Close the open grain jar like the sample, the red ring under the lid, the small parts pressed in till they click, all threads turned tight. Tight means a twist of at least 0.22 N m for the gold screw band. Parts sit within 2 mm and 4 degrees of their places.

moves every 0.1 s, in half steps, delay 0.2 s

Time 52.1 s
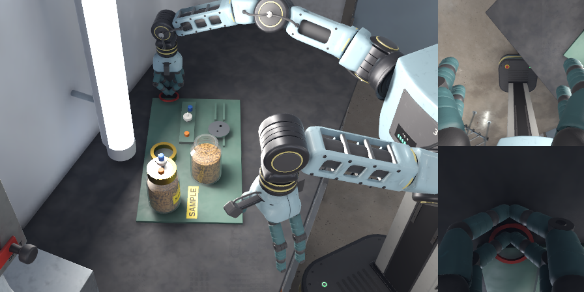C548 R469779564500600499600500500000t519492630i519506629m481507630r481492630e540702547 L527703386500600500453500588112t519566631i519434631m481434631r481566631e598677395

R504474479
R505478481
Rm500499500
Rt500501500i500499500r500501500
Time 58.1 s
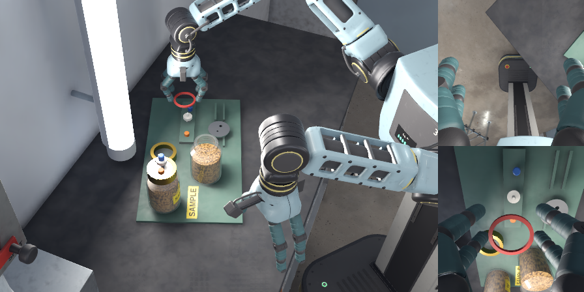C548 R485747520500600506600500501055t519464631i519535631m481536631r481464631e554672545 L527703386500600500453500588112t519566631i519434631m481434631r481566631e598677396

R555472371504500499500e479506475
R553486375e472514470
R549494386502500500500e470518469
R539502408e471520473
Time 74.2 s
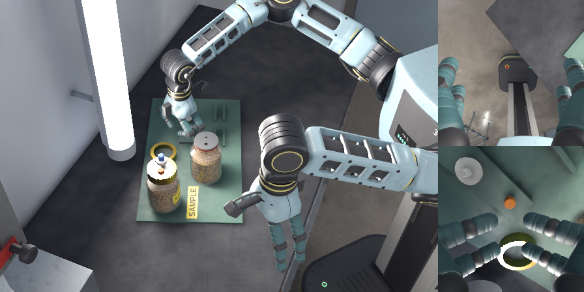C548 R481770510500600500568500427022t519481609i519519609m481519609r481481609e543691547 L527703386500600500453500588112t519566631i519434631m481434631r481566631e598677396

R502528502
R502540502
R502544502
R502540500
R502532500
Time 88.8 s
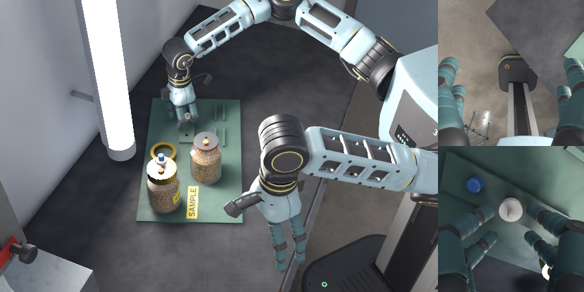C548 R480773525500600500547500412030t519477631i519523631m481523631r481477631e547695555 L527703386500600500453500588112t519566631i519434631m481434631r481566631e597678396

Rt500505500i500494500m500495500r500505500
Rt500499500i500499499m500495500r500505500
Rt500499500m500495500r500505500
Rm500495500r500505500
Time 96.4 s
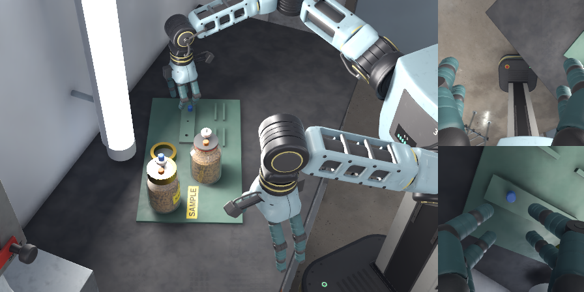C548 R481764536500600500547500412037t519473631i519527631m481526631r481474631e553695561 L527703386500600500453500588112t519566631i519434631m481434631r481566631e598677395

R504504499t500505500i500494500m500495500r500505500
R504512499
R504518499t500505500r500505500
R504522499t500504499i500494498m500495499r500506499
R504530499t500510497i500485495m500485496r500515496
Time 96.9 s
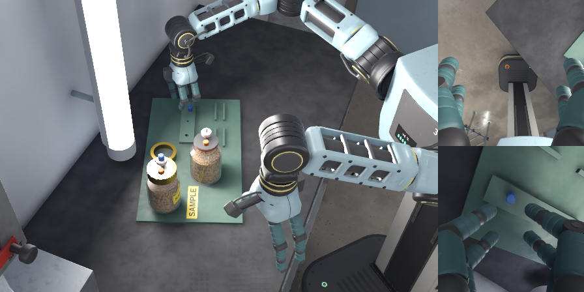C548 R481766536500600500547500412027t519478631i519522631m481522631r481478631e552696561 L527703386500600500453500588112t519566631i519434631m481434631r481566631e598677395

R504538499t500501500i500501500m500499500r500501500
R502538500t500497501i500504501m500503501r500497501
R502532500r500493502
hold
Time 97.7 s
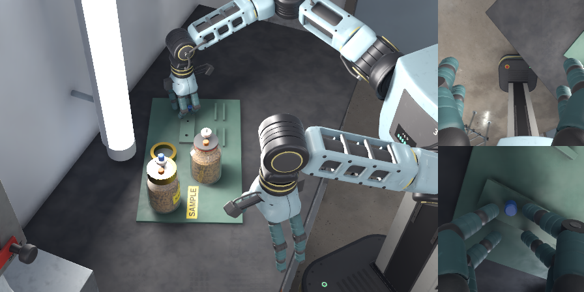C548 R481775536500600500547500412025t519479631i519520631m481520631r481480631e551697560 L527703386500600500453500588112t519566631i519434631m481434631r481566631e598677395

Rt500505500i500496500m500496500r500505500
hold
Rt500505500i500496500m500496500r500505500
Rt500505500i500496500m500496500r500505500
Rt500505500i500496500m500496500r500505500
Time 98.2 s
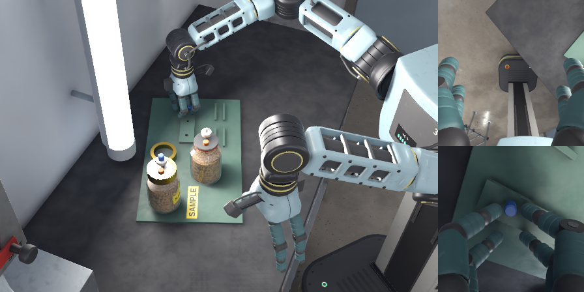C548 R481775536500600500547500412017t519484631i519517631m481517631r481484631e551697560 L527703386500600500453500588112t519566631i519434631m481434631r481566631e598677395

Rt500505500i500496500m500496500r500505500
Rt500501500i500501500m500496500r500505500
Rm500496500r500505500
Rm500496500r500505500
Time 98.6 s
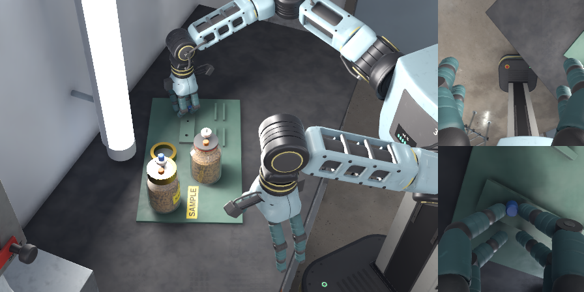C548 R481774536500600500547500412011t519488632i519515631m481513631r481489631e551697560 L527703386500600500453500588112t519566631i519434631m481434631r481566631e598677395

Rm500496500r500505500
Rm500496500
Rm500496500
Rt500502499i500498499m500498499r500503498
Rt500506498i500493498m500494497r500508496
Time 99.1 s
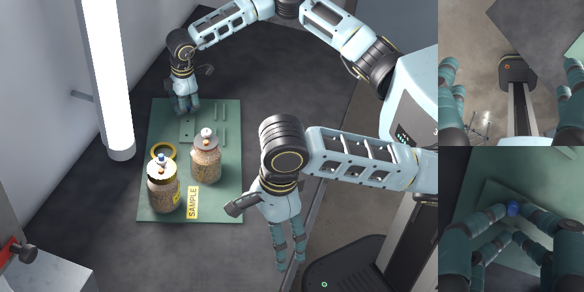C548 R481775536500600500547500412013t519487631i519516631m481508631r481494632e551697560 L527703386500600500453500588112t519566631i519434631m481434631r481566631e598677395

R504496499i500491497m500492496r500510495
R505480493r500509496
R505460485
R510436466t500505498e504484497
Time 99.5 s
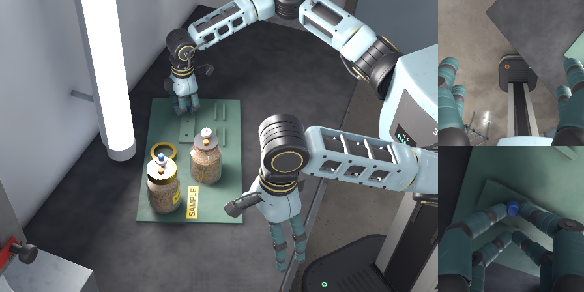C548 R481774536500600500547500412010t519489631i519515631m481508631r481495631e551697560 L527703386500600500453500588112t519566631i519434631m481434631r481566631e598677395

R517416444e503476493
R522404427e500466486
R524396417e496456476
R525394410e493452469
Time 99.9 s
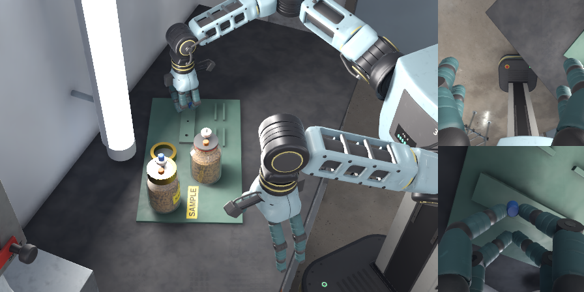C548 R482764530500600500547500412009t519489631i519515631m481507631r481496631e552694560 L527703386500600500453500588112t519566631i519434631m481434631r481566631e598678396

R525394408
R526400402
R527406398
R529418389
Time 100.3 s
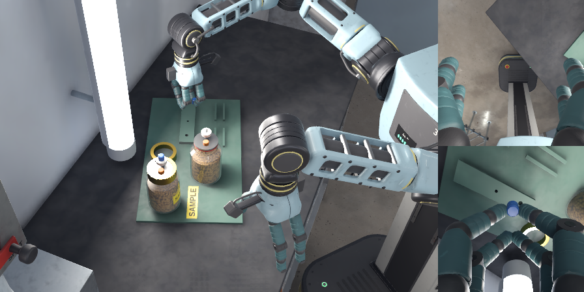C548 R486747516499600500547501411009t519489631i519515631m481507631r481496631e551685555 L527703386500600500453500588112t519566631i519434631m481434631r481566631e598677396

R532432383
R532456383
R531478389e480474434
R525498408
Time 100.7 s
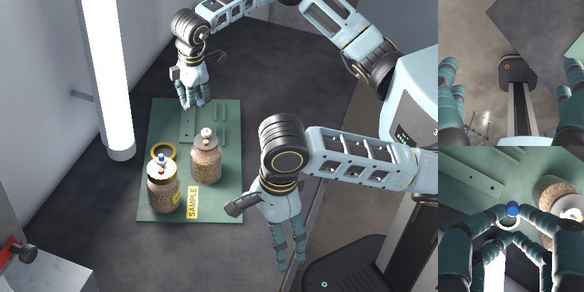C548 R489735500500600501547501412009t519489631i519515631m481507631r481496631e550678547 L527703386500600500453500588112t519566631i519434631m481434631r481566631e598677396

R519508432
R511510459
hold
hold
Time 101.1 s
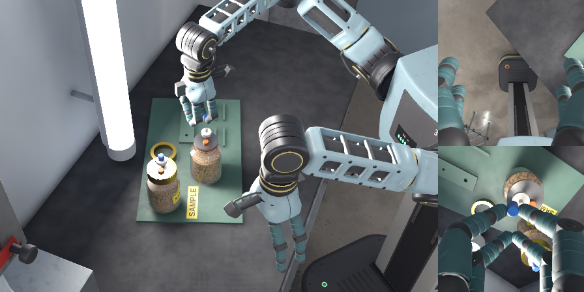C548 R493734483500600501547501412009t519489631i519515631m481507631r481496631e547674537 L527703386500600500453500588112t519566631i519434631m481434631r481566631e598677396

hold
hold
R502504500
R500510502498500498500
R500512502
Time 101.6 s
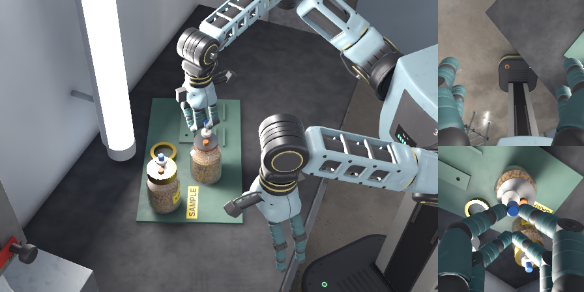C548 R494734482500600500547500412009t519489631i519515631m481507631r481496631e547674537 L527703386500600500453500588112t519566631i519434631m481434631r481566631e598677396

R500510502
R502512502
R504514501
R504516499
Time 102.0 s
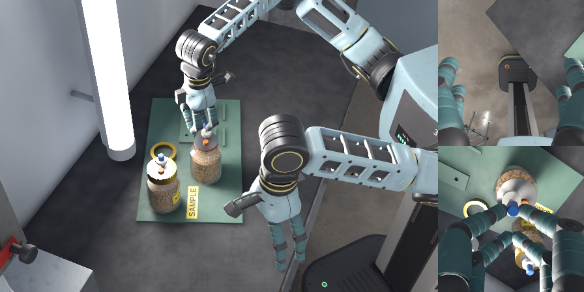C548 R493736482501600499547499412009t519489631i519515631m481507631r481496631e546675537 L527703386500600500453500588112t519566631i519434631m481434631r481566631e598677396

R504516499
hold
hold
hold
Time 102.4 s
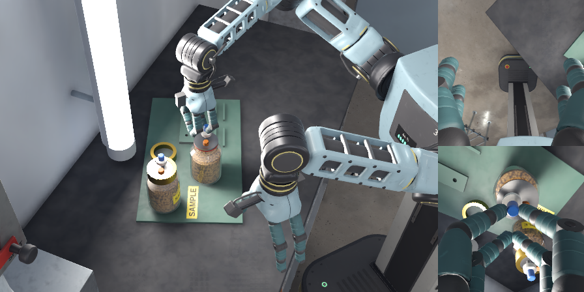C548 R493739482501600499547499412009t519489631i519515631m481507631r481496631e546676538 L527703386500600500453500588112t519566631i519434631m481434631r481566631e598677396

hold
Rt500502499i500496498m500496498r500504498
Rt500500501i500499500m500499500r500499500
Rt500498500i500502500m500502500r500498500
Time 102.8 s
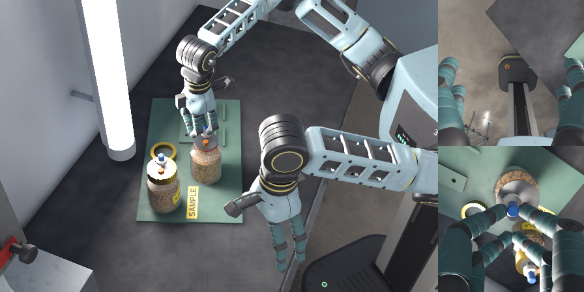C548 R493739482501600499547499412009t519489631i519515631m481507631r481496631e546676538 L527703386500600500453500588112t519566631i519434631m481434631r481566631e598677396

Rt500496500i500504500m500504500r500496500
Rt500491499i500510500m500512500r500486500
Rt500492500
R502498500t500495500i500503500
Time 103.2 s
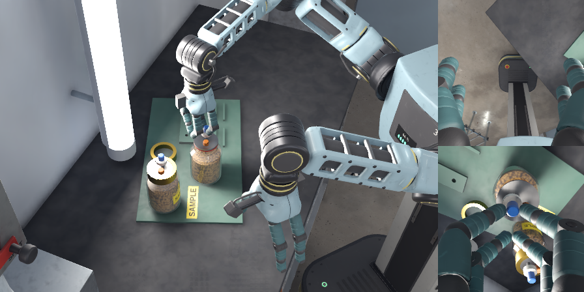C548 R493739482501600499547499412016t519486631i519518631m481510631r481492631e546676538 L527703386500600500453500588112t519566631i519434631m481434631r481566631e598677396

Ri500497500
R502492500
R504484499r500499500
R502476500i500499500
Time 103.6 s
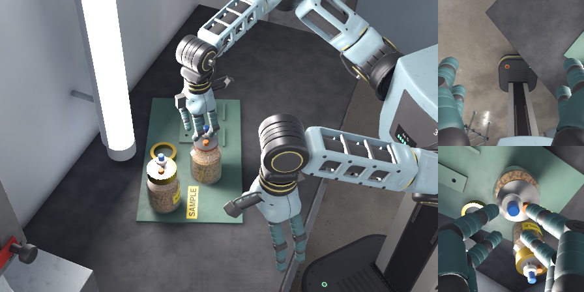C548 R493739482501600499547499412026t519480631i519522631m481520631r481480631e546676538 L527703386500600500453500588112t519566631i519434631m481434631r481566631e598677396

R502474502
R497478509
R495486517
R492494522
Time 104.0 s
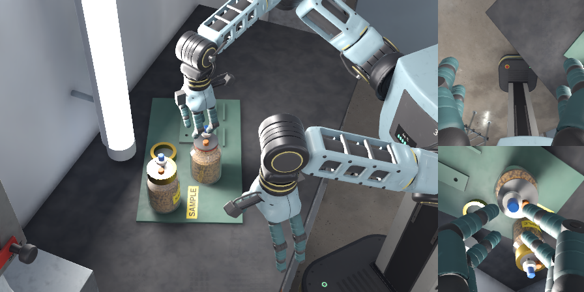C548 R493736482501600499547499412025t519479631i519520631m481520631r481480631e547675538 L527703386500600500453500588112t519566631i519434631m481434631r481566631e598677396

R493500519
R496506513
R497512507
R498518502
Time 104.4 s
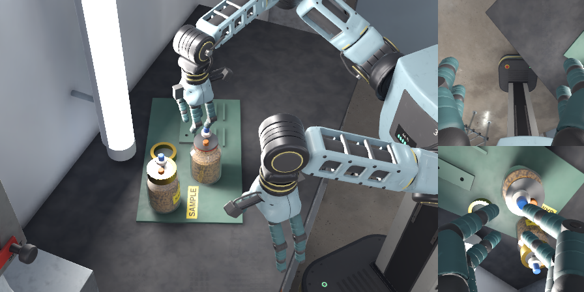C548 R492735485501600499547499412025t519479631i519520631m481520631r481480631e547676539 L527703386500600500453500588112t519566631i519434631m481434631r481566631e598677396

R498522500
R496530501i500501501
R494534501
R492534503i500504503
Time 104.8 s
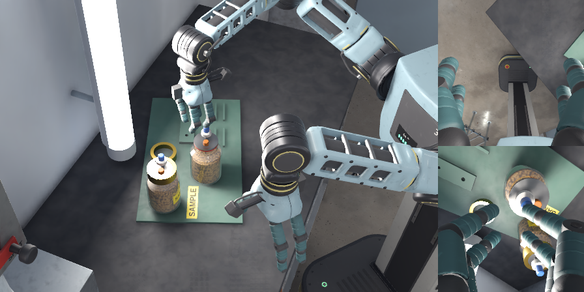C548 R491737486501600498547498412023t519479631i519518629m481520631r481480631e546676539 L528703386500600500453500588112t519566631i519434631m481434631r481566631e598677396

Ri500504504e492514501
Ri500506505
Ri500507506
hold
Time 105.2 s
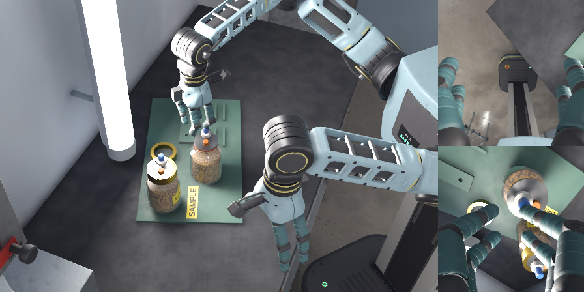C548 R491738485502600498547497412021t519479631i519517628m481520631r481480631e546677538 L529703385500600500453500588112t519566631i519434631m481434631r481566631e598677396

Ri500508507
R493526505t500493500i500516507m500507500r500493500 L495502505498502498500t500495500i500505500m500505500r500495500
R493510505t500481500i500533505m500519500r500481500 L495508515490514500500
R493492505t500477500i500544502m500524500r500476500 L491518530480530500500t500495500i500505500m500505500r500495500e525468490
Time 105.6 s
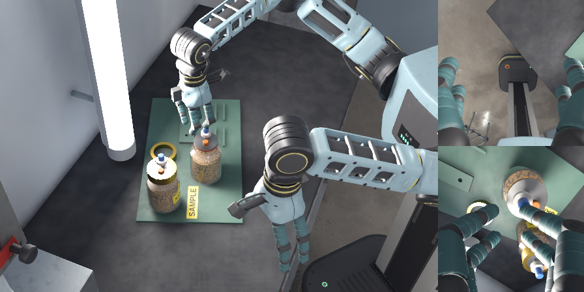C548 R491737485503600498547497412023t519478631i519517629m481521631r481478631e545678538 L529703385500600500453500588112t519565631i519435631m481435631r481565631e597677396

R494486503i500547499 L492526546472544503500t500491502i500514503m500514503r500486503e538452485
R500484498503496506500i500545496 L496534558471554507500t500499500i500501500m500501500r500499500e540450487
R502486498503476506500i500529493 L498542567472562515500e546448486
R500482500501452506500i500513495 L501548577479566520500
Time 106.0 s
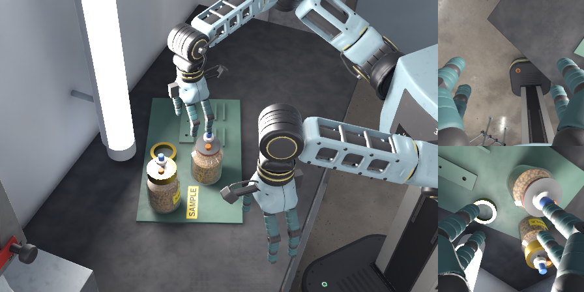C548 R490736487503600498547497412079t519456631i519551632m481543631r481457632e546677538 L527706391499599489469510594097t519557632i519444633m481444633r481556633e600673394

R499484504501432504500i500488502 L501554585486570525500
R495490507500418502500i500478504 L499558589495572527500
R491494506500410500500i500478504 L495562590504570532500
R491496506500402500500 L495562588512568534500
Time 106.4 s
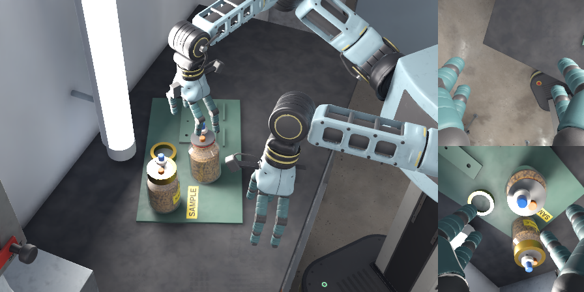C548 R489733487501600499573499432087t519455631i519559630m481545631r481455631e546677538 L525715405479596480508522597103t519560631i519440631m481440631r481560631e610664391

R491496506500396500500e489518498 L495564586521566537500
R493496505500390502500i500497500e490518500 L497564586527562538500e516522440
R491496506500384502500e490518500 L495564586533558539500e508534440
R491496506500380502500e489514498 L493564587539554538500e496546442
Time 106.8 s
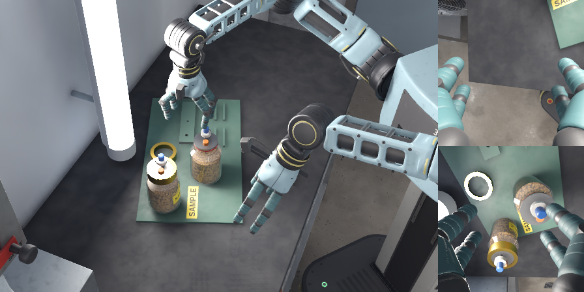C548 R487733488501600500598499483074t519455631i519546631m481545631r481455631e545679538 L523726419456590500539519590103t519560631i519440631m481440631r481560631e614665382

R491498508500376502500e489514498 L492566585543550537500
R489498508500374500500e491514497 L490566583547544536500
R489498508500372500500e491514495 L490568581549538536500
R487498508500370500500e491514495 L488568581553532533500
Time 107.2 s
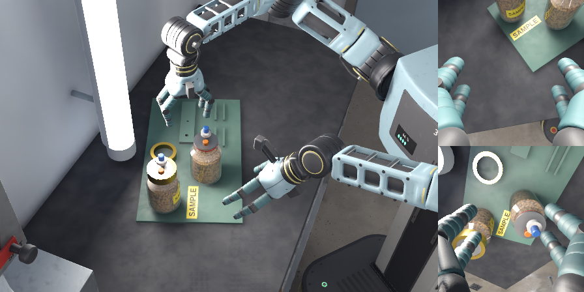C548 R485733489501600500587499550074t519455631i519545631m481545631r481455631e543682539 L521736435444576533561512578103t519560631i519440631m481440631r481560631e612672374

R486500511500370500500e491514493 L488570581554526531500
R484502511498370502500e489514494 L486572580554522529500
R482506511498370500500e491516493 L485574578550516530500
R478512512500370500500e492508487 L482576572548512528500e455642512
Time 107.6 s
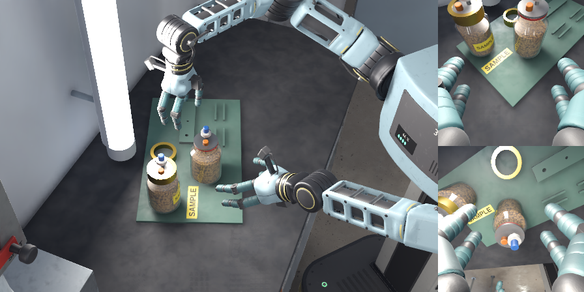C548 R482733491501600500531500595074t519455631i519545631m481545631r481455631e542684538 L519746449440551561572502569103t519560631i519440631m481440631r481560631e605688370

R476520514500372500500e491508485 L479576565542506529500e457638524
R476530512500374502500 L477572557537502528500
R476540512500378502500 L477566545529500527500
R475550510500382500500e489516484 L480558534523498524500
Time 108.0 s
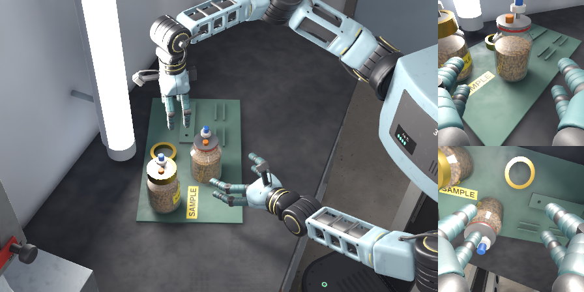C548 R478736493501600500460500592074t519455631i519545631m481545631r481455631e541685537 L515757461438525574576498564103t519560631i519440631m481440631r481560631e598709372

R477558510500388500500 L482550525513496518500
R481564505500392500500 L487538519
R482568503498398500500e487522484 L492524510
R484570503498404500500
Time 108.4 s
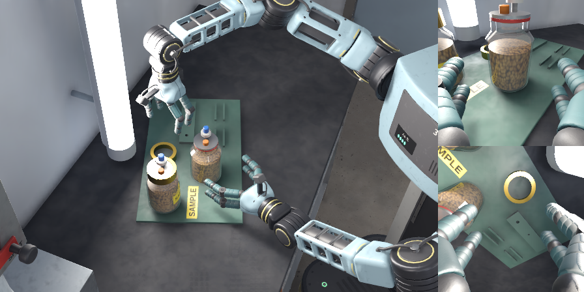C548 R474745495500600500413500549074t519455631i519545631m481545631r481455631e539689535 L511765466435510576576500565103t519560631i519440631m481440631r481560631e595721378

R486570502500412500500
R488566502500422502500 L502500500
R490556502500446502500
R494548501
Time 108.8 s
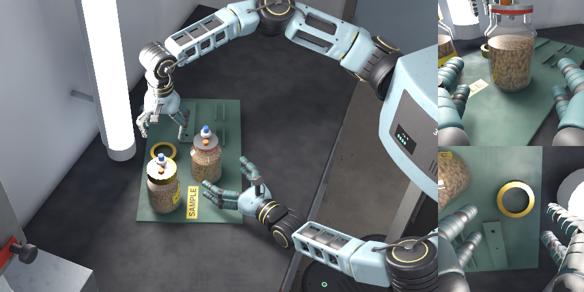C548 R471757495501600500400501499074t519455631i519545631m481545631r481455631e537693533 L511767467435510575576500565103t519560631i519440631m481440631r481560631e595723380

R498538500
R500528500
R502516500
hold
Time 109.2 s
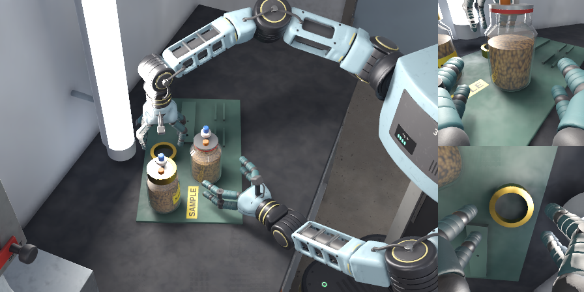C548 R469764495500600500401500486074t519455631i519545631m481545631r481455631e536696532 L510767467435510575576500565103t519560631i519440631m481440631r481560631e595723380

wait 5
L506498499
hold
L506498499
hold
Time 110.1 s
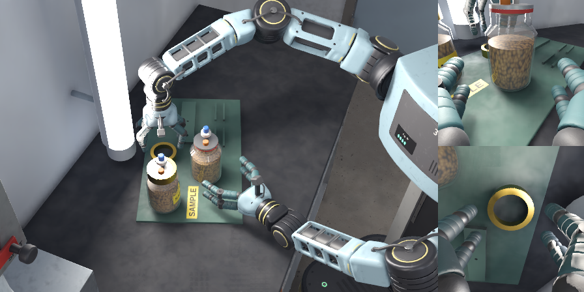C548 R469765495500600500401500487074t519455631i519545631m481545631r481455631e536696532 L511767467435510575576500565103t519560631i519440631m481440631r481560631e595723380

hold
R504514499 L494500511
R502530500 L482502523
R502542500e495496472 L472504535
R502546502e493496469 L464506541
